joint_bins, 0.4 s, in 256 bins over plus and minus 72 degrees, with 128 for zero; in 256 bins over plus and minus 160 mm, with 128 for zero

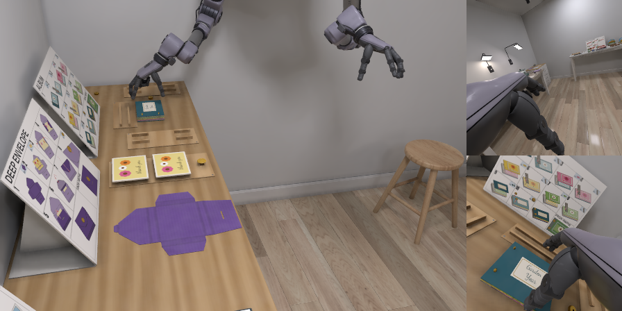R joints -28 23 106 -17 -58 76, 309 -453 76, 7 2 -100, 59 -81 2, 96, tips 16 -12 123, 26 105 124, 5 107 126, -11 40 66, -27 37 60. L joints -27 6 138 -43 -74 78, 329 401 300, 45 18 -87, -30 -89 -34, 96, tips 15 12 123, 26 -105 124, 5 -106 125, -16 -106 122, -40 -102 103. Torso joints 683. Base. Camera 1702 440 752, -81 -30 -50, -36 93 3

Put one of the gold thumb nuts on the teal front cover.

128 128 128 128 128 128 255 128 128 128 128 128 128 128 128 128 128 128 128 128 128 128 128 128 128 128 128 128 255 128 128 128 128 128 128 128 128 128 128 128 128 128 128 128 128 165 129 117
